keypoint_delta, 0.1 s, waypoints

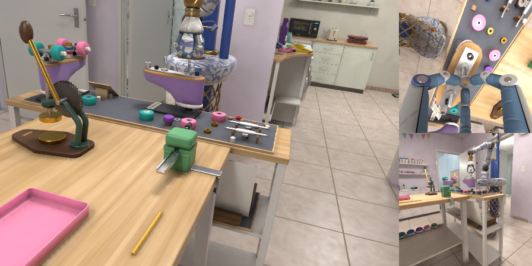R -18 216 1273, 2 100 -4, -37 -3 -93, 20, tips 0 -18 132, 16 9 133, -16 9 132. Base. Camera 1246, 4 39 92, 100 -10 0

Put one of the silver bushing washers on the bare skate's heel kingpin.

R500503500494499488505500514t500505498i492495495m507496495 B500500500
